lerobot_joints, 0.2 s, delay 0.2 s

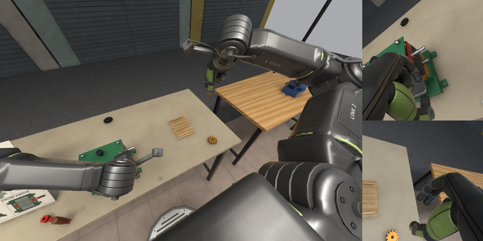R joints 118 71 -92 125 -106 102 -97, 415 -336 1155, 1 1 -100, 82 -57 0, 38, tips 15 21 124, 23 74 125, 6 73 125, -10 40 66, -21 39 59. L joints 91 19 -108 134 -132 97 -55, 343 36 943, -1 0 -100, -99 -12 1, 14, tips 17 -27 106, 17 -67 108, 6 -44 74, -10 -40 66, -21 -39 60. Torso joints 454. Base. Head -28 47. Camera 94 -40 1422, 60 -32 -73, -47 -88 0
{"right_j1.pos": 118.2, "right_j2.pos": 71.2, "right_j3.pos": -91.7, "right_j4.pos": 125.4, "right_j5.pos": -106.1, "right_j6.pos": 102.4, "right_j7.pos": -97.3, "right_grip.pos": 40, "right_thumb_x.pos": 15.3, "right_thumb_y.pos": 20.6, "right_thumb_z.pos": 124.4, "right_index_x.pos": 23.4, "right_index_y.pos": 73.8, "right_index_z.pos": 125.1, "right_middle_x.pos": 6.2, "right_middle_y.pos": 73.5, "right_middle_z.pos": 125.2, "right_ring_x.pos": -9.6, "right_ring_y.pos": 40.1, "right_ring_z.pos": 66.2, "right_little_x.pos": -21.0, "right_little_y.pos": 39.5, "right_little_z.pos": 59.3, "left_j1.pos": 91.4, "left_j2.pos": 18.8, "left_j3.pos": -108.4, "left_j4.pos": 134.2, "left_j5.pos": -132.1, "left_j6.pos": 97.3, "left_j7.pos": -54.5, "left_grip.pos": 14, "left_thumb_x.pos": 17.5, "left_thumb_y.pos": -26.9, "left_thumb_z.pos": 106.4, "left_index_x.pos": 17.2, "left_index_y.pos": -67.3, "left_index_z.pos": 107.9, "left_middle_x.pos": 6.4, "left_middle_y.pos": -43.7, "left_middle_z.pos": 74.4, "left_ring_x.pos": -9.5, "left_ring_y.pos": -40.1, "left_ring_z.pos": 66.3, "left_little_x.pos": -21.5, "left_little_y.pos": -39.1, "left_little_z.pos": 59.7, "t1.pos": 453.9, "forward.pos": 0.0, "left.pos": 0.0, "turn_left.pos": 0.0, "pan.pos": -28.0, "tilt.pos": 47.0}

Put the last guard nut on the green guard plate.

{"right_j1.pos": 118.3, "right_j2.pos": 71.0, "right_j3.pos": -91.6, "right_j4.pos": 125.4, "right_j5.pos": -106.0, "right_j6.pos": 102.5, "right_j7.pos": -97.1, "right_grip.pos": 39, "right_thumb_x.pos": 15.1, "right_thumb_y.pos": 20.7, "right_thumb_z.pos": 124.4, "right_index_x.pos": 23.3, "right_index_y.pos": 73.7, "right_index_z.pos": 125.0, "right_middle_x.pos": 6.2, "right_middle_y.pos": 74.0, "right_middle_z.pos": 125.2, "right_ring_x.pos": -9.6, "right_ring_y.pos": 40.2, "right_ring_z.pos": 65.8, "right_little_x.pos": -20.8, "right_little_y.pos": 39.5, "right_little_z.pos": 59.4, "left_j1.pos": 78.2, "left_j2.pos": -1.4, "left_j3.pos": -112.6, "left_j4.pos": 117.5, "left_j5.pos": -129.9, "left_j6.pos": 108.3, "left_j7.pos": -30.5, "left_grip.pos": 14, "left_thumb_x.pos": 17.6, "left_thumb_y.pos": -27.0, "left_thumb_z.pos": 106.4, "left_index_x.pos": 16.8, "left_index_y.pos": -67.4, "left_index_z.pos": 107.6, "left_middle_x.pos": 6.4, "left_middle_y.pos": -44.0, "left_middle_z.pos": 74.0, "left_ring_x.pos": -9.5, "left_ring_y.pos": -40.1, "left_ring_z.pos": 66.4, "left_little_x.pos": -21.1, "left_little_y.pos": -39.1, "left_little_z.pos": 59.1, "t1.pos": 453.9, "forward.pos": -0.1, "left.pos": 0.0, "turn_left.pos": 0.0, "pan.pos": -28.0, "tilt.pos": 47.0}
